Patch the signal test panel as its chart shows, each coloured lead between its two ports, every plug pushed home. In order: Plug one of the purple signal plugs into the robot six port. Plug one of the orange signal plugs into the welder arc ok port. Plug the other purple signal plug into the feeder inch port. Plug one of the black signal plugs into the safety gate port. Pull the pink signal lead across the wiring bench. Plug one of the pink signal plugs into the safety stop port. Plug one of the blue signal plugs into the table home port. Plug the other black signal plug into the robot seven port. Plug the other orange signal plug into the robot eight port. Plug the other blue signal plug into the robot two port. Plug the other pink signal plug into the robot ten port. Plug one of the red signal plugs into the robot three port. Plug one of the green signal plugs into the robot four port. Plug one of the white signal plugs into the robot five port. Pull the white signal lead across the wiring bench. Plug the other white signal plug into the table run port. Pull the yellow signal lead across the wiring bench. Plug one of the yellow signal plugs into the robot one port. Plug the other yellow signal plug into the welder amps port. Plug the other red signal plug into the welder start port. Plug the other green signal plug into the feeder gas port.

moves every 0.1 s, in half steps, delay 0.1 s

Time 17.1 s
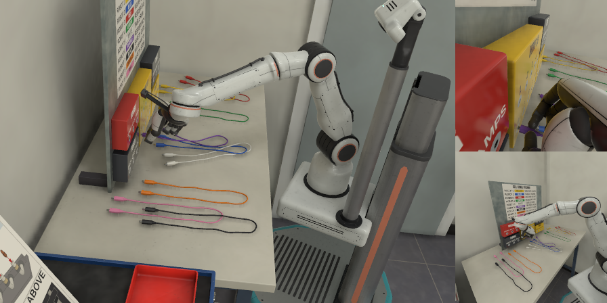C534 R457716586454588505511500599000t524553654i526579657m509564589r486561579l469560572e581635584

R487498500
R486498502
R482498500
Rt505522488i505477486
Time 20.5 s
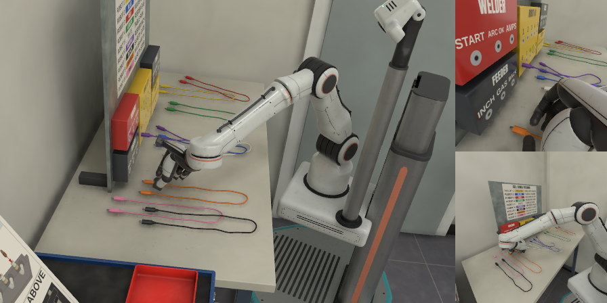C534 R469726542450587503504499600009t524545654i525588657m509562605r486557594l469555585e580640568

hold
hold
R498502504
R496504505
R495506506
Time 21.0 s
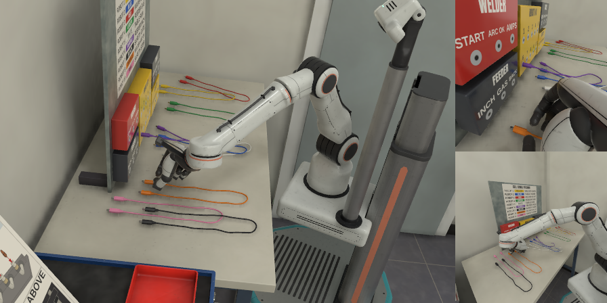C534 R469727542450587502504500600009t524545654i525588657m509562605r486557594l469555585e580640568

R495504506
R495504506
R493504505499502502500
R495504506
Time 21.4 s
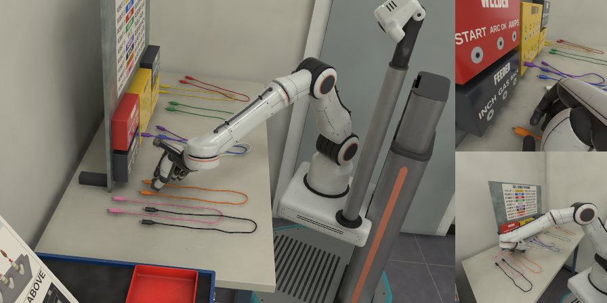C534 R467728544450587502504500600009t524545654i525588657m509562605r486557594l469555585e579641568

R495504506
R496504507500500500500
R496506507
R497506505
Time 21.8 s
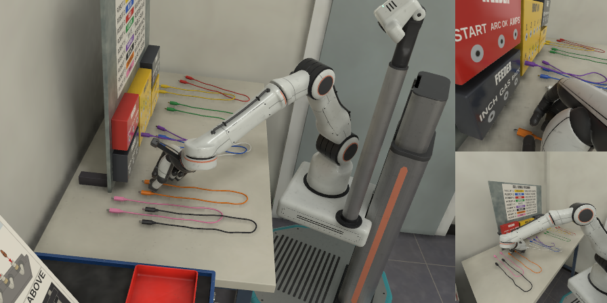C534 R466730545450587503505500600009t524545654i525588657m509562605r486557594l469555585e578642568

R499506506
R501506507
R499506506
R499506506
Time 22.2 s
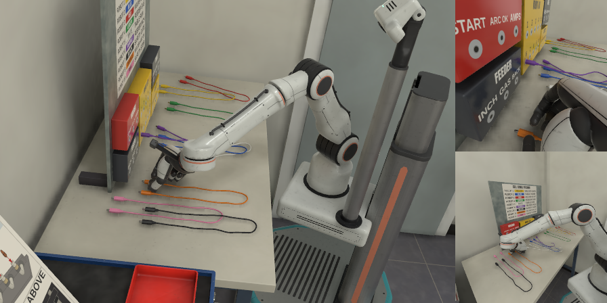C534 R465731546450587503505500600008t525545654i525588657m509562605r486557594l469555585e578642568

R502498501t500501501
hold
hold
hold
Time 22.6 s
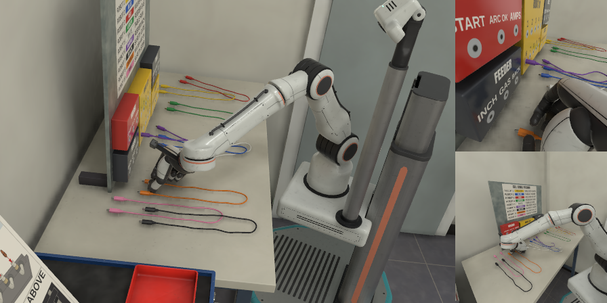C534 R465731546450587503505500600008t525546655i525588657m509562605r486557594l469555585e578642568

hold
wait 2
R500500504
R500502504500502500500
R502504505
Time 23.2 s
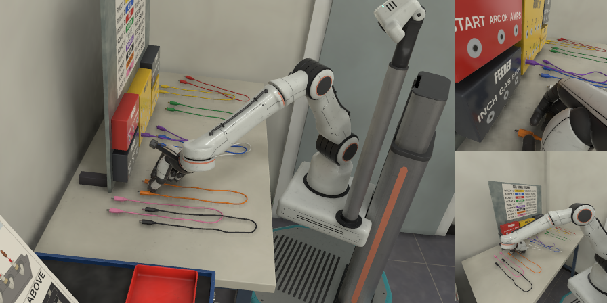C534 R465732546450587503505500600008t525546655i525588657m509562605r486557594l469555585e577642568

R501504503
R501504503
R502504501
R502498501t499499500
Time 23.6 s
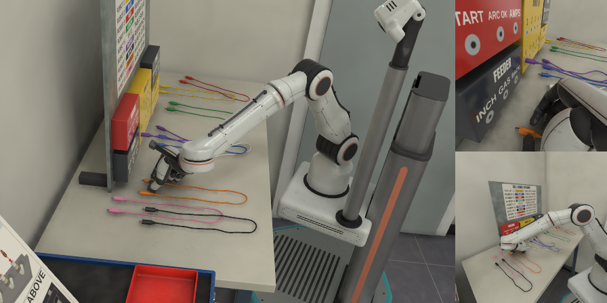C534 R465733547450587503506500600007t525546655i525588657m509562605r486557594l469555585e577642568

hold
hold
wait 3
R502500501t500501500i500499500
Rt500505500i501495500
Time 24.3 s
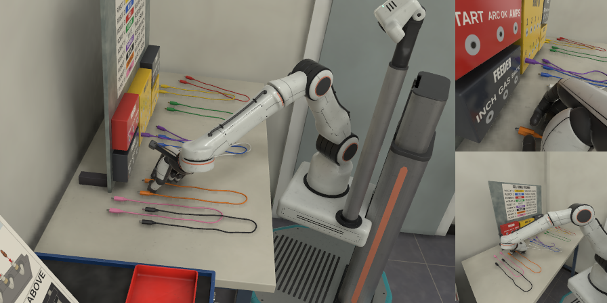C534 R465733547450587503506500600008t524546655i525588657m509562605r486557594l469555585e577642568

R501502503
R501502503i501495500
Rt499502500i500495500
Rt499502500i500495500
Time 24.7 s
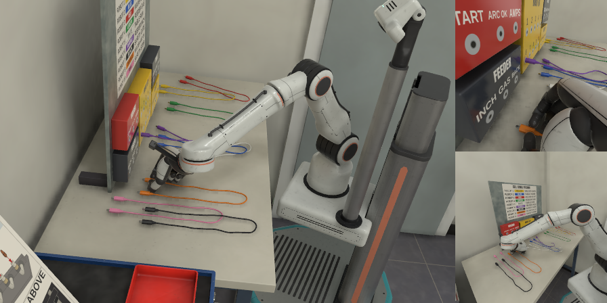C534 R465733547450587503506500600001t525550654i526583657m509562605r486557594l469555585e577642568

Rt500500499i500498499
R504500502t500506496i501493495m500500496r500500497l501501497
R506488501t501512494i502489493r500500496l501501496
R508468502t501511495m500500495r500500496
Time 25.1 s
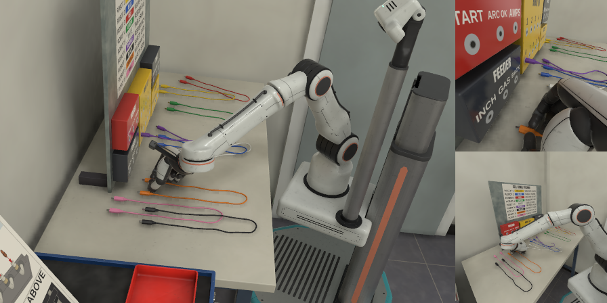C534 R465733547450587503506500600000t525551654i526580656m509562604r486557593l470556584e577642568

R509446504t501507498i501493498m500500495r500500496l501501496
R512434508t501505499i501495499r500500496
R511418514499502497500t501506498i501494498m500500496r500501496l501501497
R508406520t501508497i501493496m500500496r500501496l500501497
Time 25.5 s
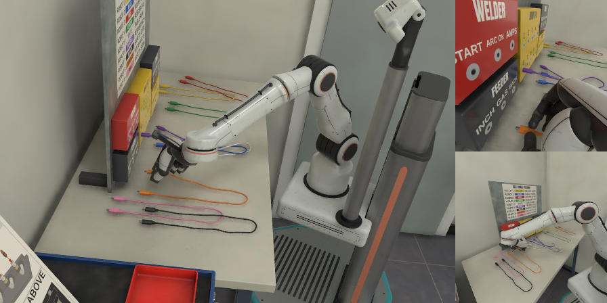C534 R467723547450587503506500600000t525551654i526580657m509562597r486557587l470557578e581639571

R506404523499504497500t501509496i501491495m500500496r500501496l500501497
R505402522t501511495i502490494m500500496r499501496l500501497
R498412521501502498500t501512494i502489493m500501496l500501497
R489428519501502498500t502513494i503487493r499502498
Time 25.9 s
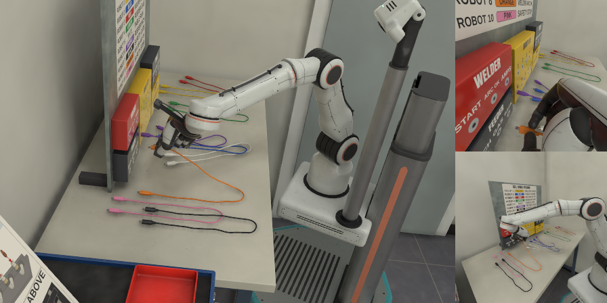C534 R468702552452588503508501600000t524552654i526579656m510562592r486558582l470558574e585635575

R475456515501502498500m500501498
R470482507t502514494r500502499l500500499
R479498503
hold
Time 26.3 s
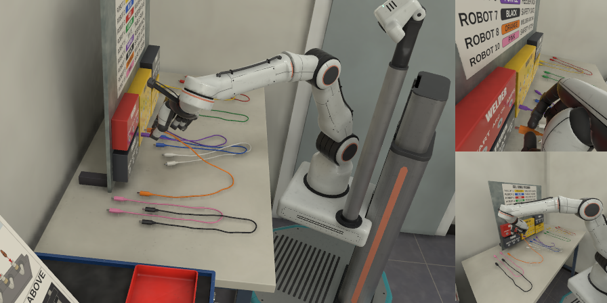C534 R464692555454589504509500600000t525552654i528579656m510564589r486560580l469559572e582637575

Rt502513494i501488494r500501499
Rt502508496i500492496
Rt501506497i500494497
hold
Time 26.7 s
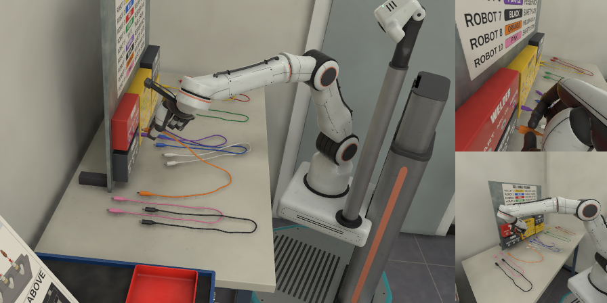C534 R463692555453588504509500600000t525552654i527579656m510564589r486561579l469559572e581637575

hold
R493498501500502500500
R484498501
R481500502
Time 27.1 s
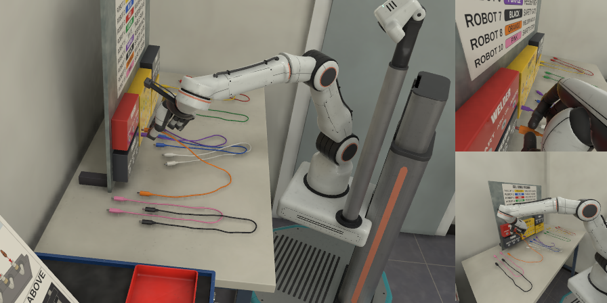C534 R462692555453588504509500600000t525551654i526579656m510564589r486561579l469559572e581638574

R483498503
R486498502
R488496503
R490498502
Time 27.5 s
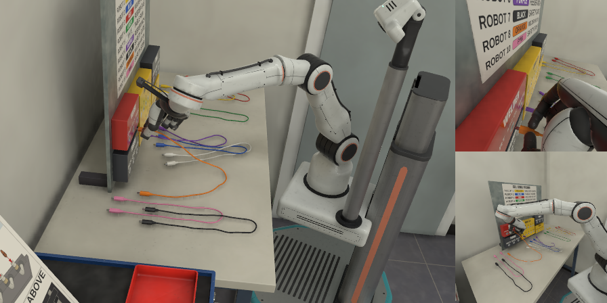C534 R458692555454588505510500600000t525551654i526579656m510564589r486561579l469559572e577640573

R493498501
hold
Rt502508497i501493497
R499498502t502510496i501491496
